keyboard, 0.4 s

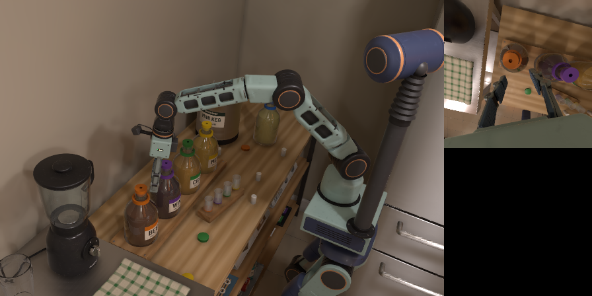R -131 949 1178, -11 99 -1, -6 1 100, 60. Base. Camera 1219, 5 56 82, 100 -9 0

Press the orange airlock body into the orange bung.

> d68 f36 w42 e5 j2 x7
